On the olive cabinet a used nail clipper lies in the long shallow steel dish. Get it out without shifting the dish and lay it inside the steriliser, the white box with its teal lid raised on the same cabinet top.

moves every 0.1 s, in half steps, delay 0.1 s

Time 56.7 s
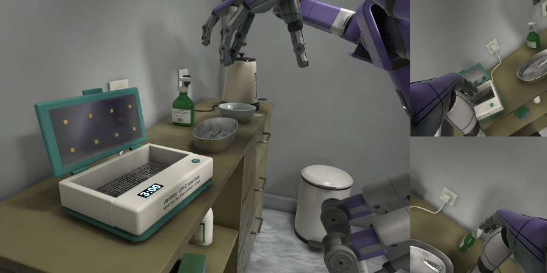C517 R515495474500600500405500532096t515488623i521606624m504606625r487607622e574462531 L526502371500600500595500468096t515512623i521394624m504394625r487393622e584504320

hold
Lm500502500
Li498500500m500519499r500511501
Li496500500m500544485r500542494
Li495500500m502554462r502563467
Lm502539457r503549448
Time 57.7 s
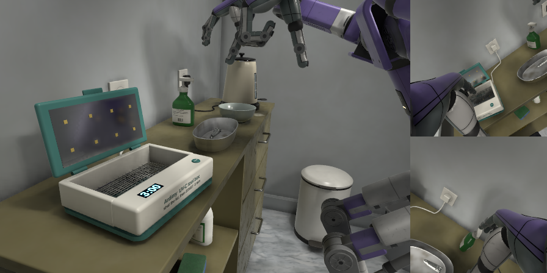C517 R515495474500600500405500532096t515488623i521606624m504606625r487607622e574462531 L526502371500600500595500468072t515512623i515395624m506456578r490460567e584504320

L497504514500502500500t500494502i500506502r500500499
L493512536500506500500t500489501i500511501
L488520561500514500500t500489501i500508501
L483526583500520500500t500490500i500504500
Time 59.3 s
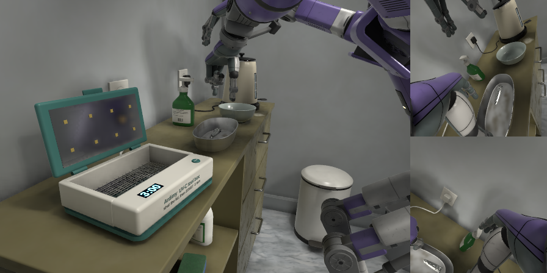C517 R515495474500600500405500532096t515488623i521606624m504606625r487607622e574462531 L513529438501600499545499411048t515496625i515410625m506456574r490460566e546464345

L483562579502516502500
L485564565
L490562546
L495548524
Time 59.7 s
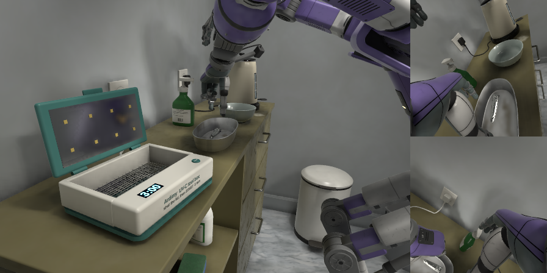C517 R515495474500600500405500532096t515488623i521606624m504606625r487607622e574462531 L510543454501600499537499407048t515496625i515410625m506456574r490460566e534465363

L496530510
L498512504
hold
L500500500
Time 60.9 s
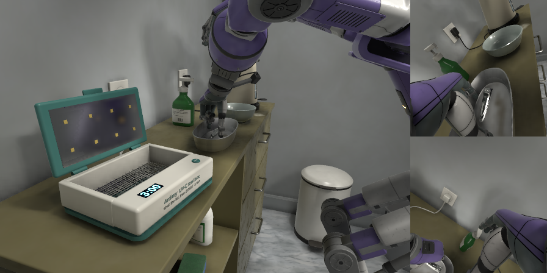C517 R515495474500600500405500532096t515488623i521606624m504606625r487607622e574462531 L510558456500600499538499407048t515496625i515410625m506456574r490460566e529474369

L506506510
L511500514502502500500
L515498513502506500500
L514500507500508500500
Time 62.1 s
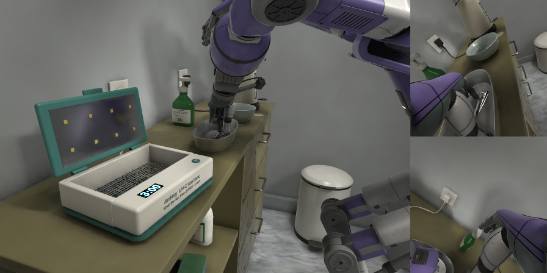C517 R515495474500600500405500532096t515488623i521606624m504606625r487607622e574462531 L515559454500600500517500401048t515496625i515410625m506456574r490460566e530475366

hold
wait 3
L500500502
L500500508500492500500
L499502516500482500500t500500499i500503496
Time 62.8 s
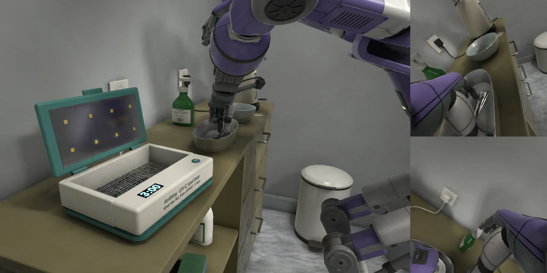C517 R515495474500600500405500532096t515488623i521606624m504606625r487607622e574462531 L515559455500600500518500402048t515496625i515410625m506456574r490460566e530475366

L499502520500476500500t500495494i500509488
L497504520500476500500t500489485i501511483
L497510518500480500500t500490484i501510488
L497514516500482500500t501491488i502509494
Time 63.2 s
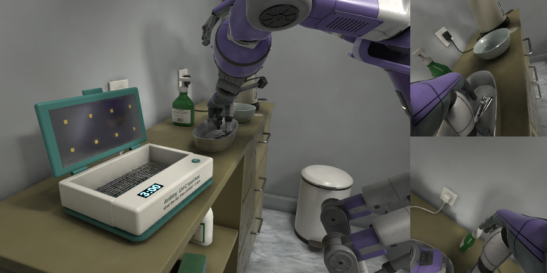C517 R515495474500600500405500532096t515488623i521606624m504606625r487607622e574462531 L515561459500600500536500407031t516486611i516423609m506456574r490460566e528478370

L498518512500486500500t501490495i501509499
L500520506500492500500t501491499i501505500
L500518502t500497499i500503500
L500512502
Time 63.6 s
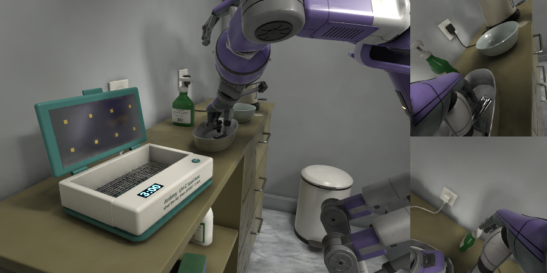C517 R515495474500600500405500532096t515488623i521606624m504606625r487607622e574462531 L515565461500600500543500409017t517476607i517431608m506456574r490460566e527483372

L500506500t500501500
L500502500t500501500
Lt500498500i500503500m500500499r500500499
Lt500495499i501506499m500500497r500500497
Lt500493498i501508497m500500497
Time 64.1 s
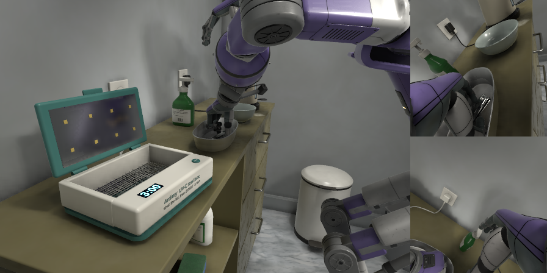C517 R515495474500600500405500532096t515488623i521606624m504606625r487607622e574462531 L515565461500600500542500409016t517476606i517434607m506456574r490460566e527483372

Lt501493498i501507497m500500497r500500497
Lt501494499i501506499m500500497r500500497
L500500500m500500497r500500497
Lt501496499i501505499m500500497r500500497
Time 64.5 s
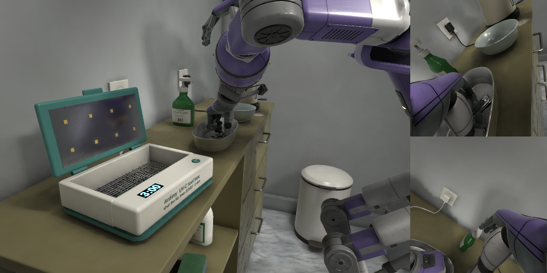C517 R515495474500600500405500532096t515488623i521606624m504606625r487607622e574462531 L515566461500600500542500409006t517469605i519440605m506456570r490460562e527483372

Lt501494499i501506499m500500497r500499497
Lt500494498i501507498m500500497r500499497
Lm500500497
Lr500499498
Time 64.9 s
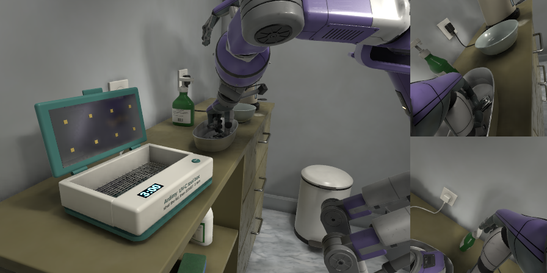C517 R515495474500600500405500532096t515488623i521606624m504606625r487607622e574462531 L515565461500600500542500409003t518467605i519441607m506456565r490459558e527483372

Lm500499498
Lt500499500i501505499m500499499r500499499
Lt500500501i501504499m500500501r500500501
Lm500500503r500500503
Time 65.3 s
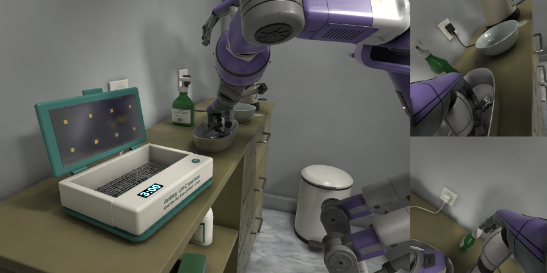C517 R515495474500600500405500532096t515488623i521606624m504606625r487607622e574462531 L515565461500600500542500409003t518466605i519441607m506455563r490458556e527483372

hold
Lt499500500m500500503
hold
Lr500501501
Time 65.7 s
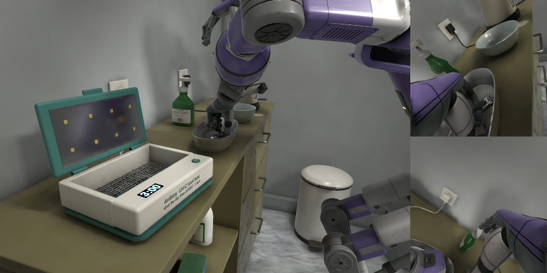C517 R515495474500600500405500532096t515488623i521606624m504606625r487607622e574462531 L515565461500600500542500409003t518467605i519441607m506456567r490458559e527483372

L502502498
L502494498
L500482498
L500468500
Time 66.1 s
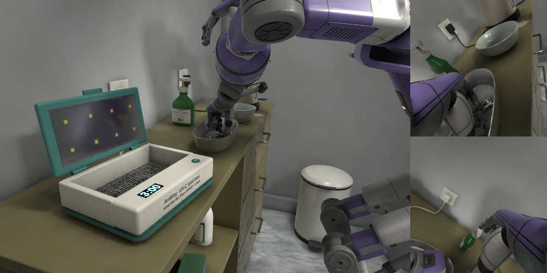C517 R515495474500600500405500532096t515488623i521606624m504606625r487607622e574462531 L515563461501600500542500409003t517467606i519442607m506456568r490459560e527481371

L500458502
L500456500
L500458500
L500468500
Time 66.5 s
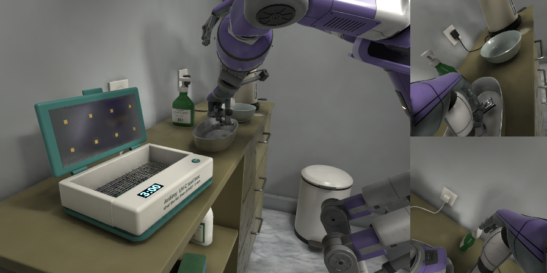C517 R515495474500600500405500532096t515488623i521606624m504606625r487607622e574462531 L515554461500600500542500409003t517467606i519442607m506456568r490459560e528475370

L500484500
hold
hold
L491496480500492500500e505506482
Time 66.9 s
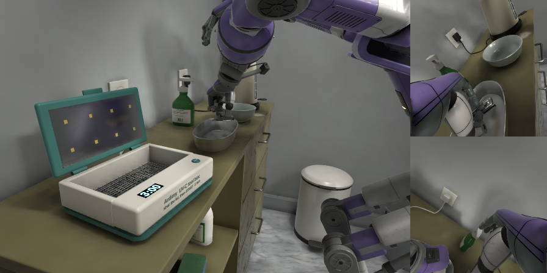C517 R515495474500600500405500532096t515488623i521606624m504606625r487607622e574462531 L515552461500600500542500409003t517467606i519442607m506456568r490459560e529473370

L480490459500484500500e514506459
L474486443500474500500
L473486437500468500500
L473484439500466500500
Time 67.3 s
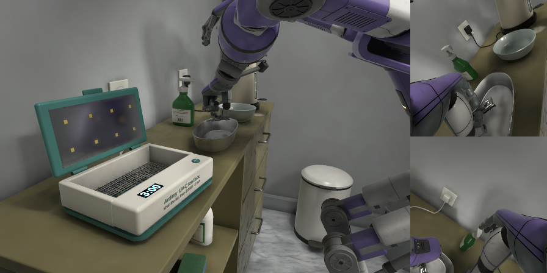C517 R515495474500600500405500532096t515488623i521606624m504606625r487607622e574462531 L510549452500600500555500417003t517467606i519442607m506456568r490459560e531474363

L476484443500464500500
L478486445498464500500
L480486449498464500500
L480486453500464500500
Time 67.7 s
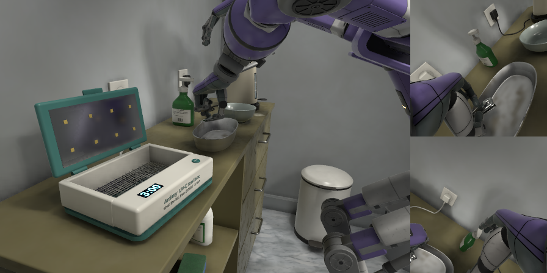C517 R515495474500600500405500532096t515488623i521606624m504606625r487607622e574462531 L505546437500600500578500438003t517467606i519442607m506456568r490459560e538474351

L480486455500466500500
L482486455498464500500e513506481
L482488457498464500500
L482488455500464500500
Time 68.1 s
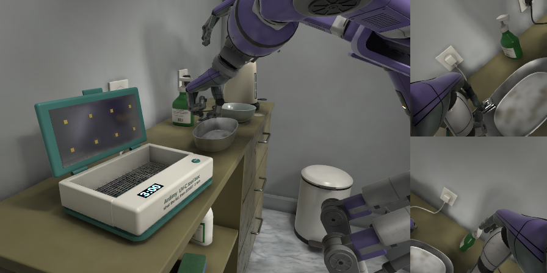C517 R515495474500600500405500532096t515488623i521606624m504606625r487607622e574462531 L501543427500600500592500461003t517467606i519442607m506456568r490459560e541475346

L482486455500464500500
L482488457498464500500
L482490457498464500500
L480490457500466500500
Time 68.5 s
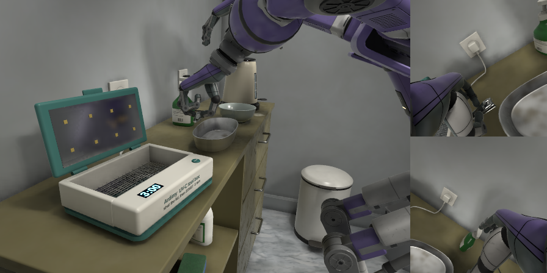C517 R515495474500600500405500532096t515488623i521606624m504606625r487607622e574462531 L497540418500600500599500488003t517467606i519442607m506456568r490459560e543474344

L480490455500464500500
L480492455498464500500
L480492453498464500500
L478492451500464500500
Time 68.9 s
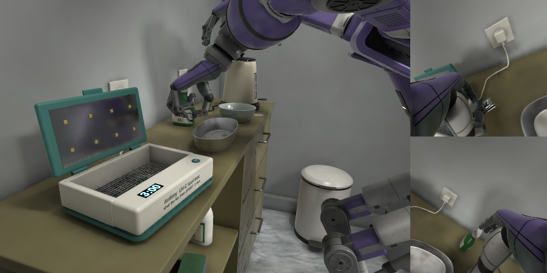C517 R515495474500600500405500532096t515488623i521606624m504606625r487607622e574462531 L492538407500600500599500515003t517467606i519442607m506456568r490459560e545474342

L476496449500464500500
L474498447498464500500
L472502445498466500500e500510498
L465510437500464500500
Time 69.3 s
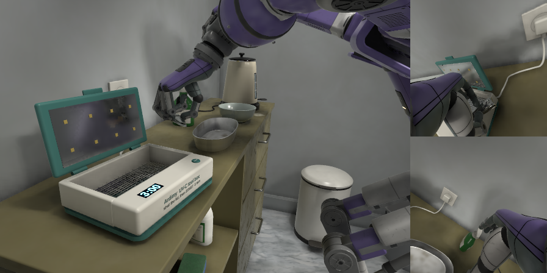C517 R515495474500600500405500532096t515488623i521606624m504606625r487607622e574462531 L486538396500600500591500542003t517467606i519442607m506456568r490459560e546475341

L463520433500466500500
L461536434498474500500
L462550442498486500500
L472558459
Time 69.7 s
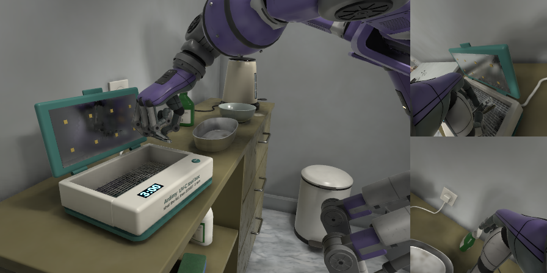C517 R515495474500600500405500532096t515488623i521606624m504606625r487607622e574462531 L479544383501600500582499558003t517467606i519442607m506456568r490459560e546476341

L487558481500498502500
L496550494
L498540498
L500528502
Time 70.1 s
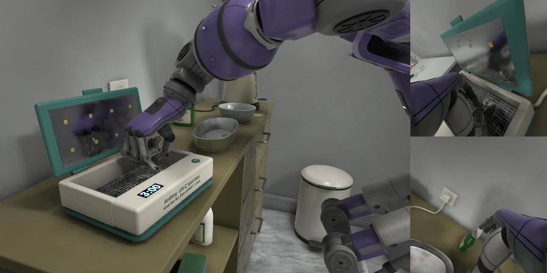C517 R515495474500600500405500532096t515488623i521606624m504606625r487607622e574462531 L476556379501600500581500559003t517467606i519442607m506456568r490459560e544480342

L500522500
L500518500
L502514500
hold
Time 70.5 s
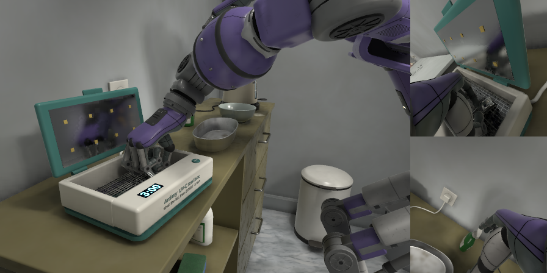C517 R515495474500600500405500532096t515488623i521606624m504606625r487607622e574462531 L476560379500600500581500559003t517467606i519442607m506456568r490459560e543481343

hold
L500500500500500500500
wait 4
Lt500499500i500501499
Lt500501500i500499500
hold
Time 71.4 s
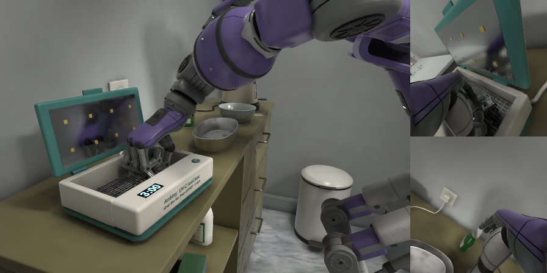C517 R515495474500600500405500532096t515488623i521606624m504606625r487607622e574462531 L476560379500600500581500559003t517467606i519442607m506456568r490459560e543481342

Lt500503500i500498500
Lt500503500i500497500
Lt500505500i500495500
Lt500503500i499494500m500500503r500501503
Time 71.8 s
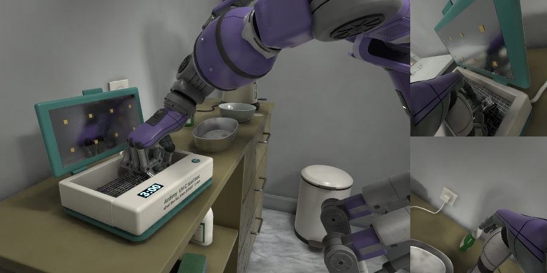C517 R515495474500600500405500532096t515488623i521606624m504606625r487607622e574462531 L476560379500600500581500559008t517471606i519439607m506456568r490459560e543481343

Lm500501505r500501504
Li499497501m500501505r500501504
Lm500500503r500500503
L500486500m500500502
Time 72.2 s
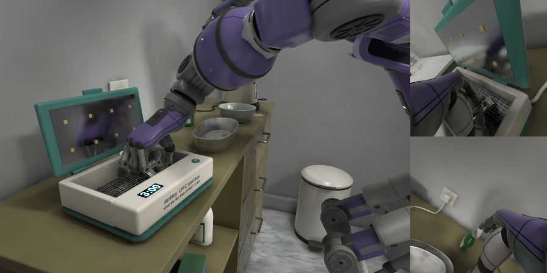C517 R515495474500600500405500532096t515488623i521606624m504606625r487607622e574462531 L476560379500600500581500559013t517473606i518433608m506457573r490460564e543481343

L500468500t499502500i499498500
L500442500t499508502i499493500r500500501
L502420500t499508501
L514410497t499505500
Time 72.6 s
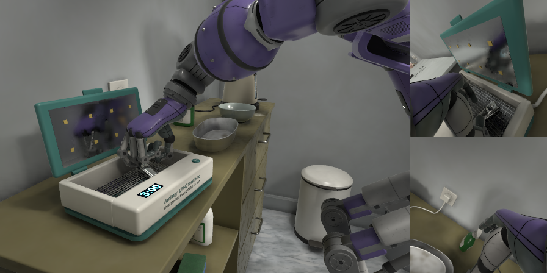C517 R515495474500600500405500532096t515488623i521606624m504606625r487607622e574462531 L476553379500600500581500559017t517476607i517430608m506457574r490460566e545479341

L530410493t500501499
L546428490
L556452488
L550470488
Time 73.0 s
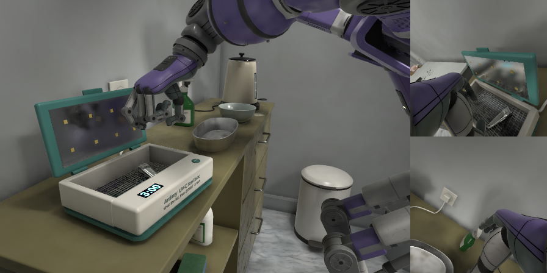C517 R515495474500600500405500532096t515488623i521606624m504606625r487607622e574462531 L482534378499600500581501559024t516481607i517426608m506457574r490460566e552475335

L538482490
L522492495
hold
L502500500500500498500
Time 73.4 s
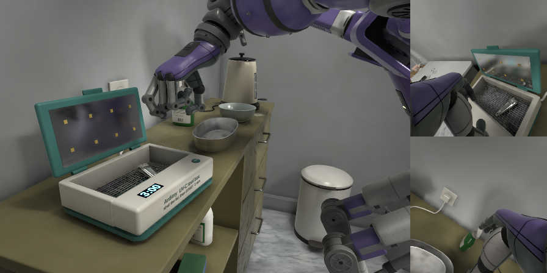C517 R515495474500600500405500532096t515488623i521606624m504606625r487607622e574462531 L490529376499600500581500559024t517481607i517426608m506457574r490460566e558477330

L500500500
hold
hold
hold
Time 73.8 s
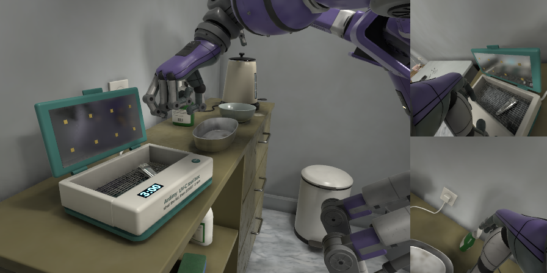C517 R515495474500600500405500532096t515488623i521606624m504606625r487607622e574462531 L490529376500600500581500559024t517481607i517426608m506457574r490460566e557477331

hold
hold
hold
hold
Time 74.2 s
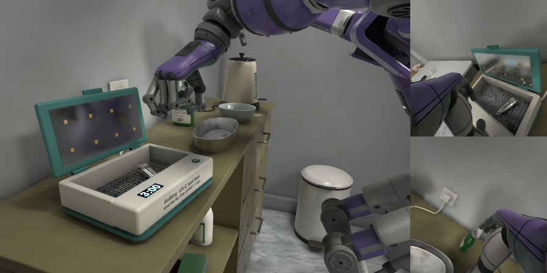C517 R515495474500600500405500532096t515488623i521606624m504606625r487607622e574462531 L490529376500600500581500559024t517481607i517426608m506457574r490460566e557477331

hold
hold
hold
hold
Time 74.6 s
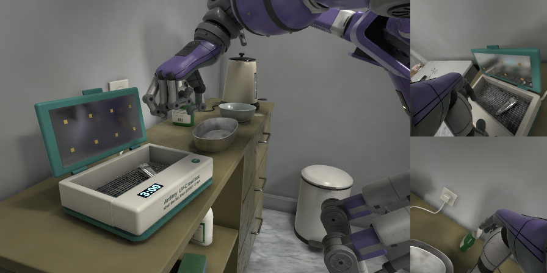C517 R515495474500600500405500532096t515488623i521606624m504606625r487607622e574462531 L490529376500600500581500559024t517481607i517426608m506457574r490460566e557477331

done
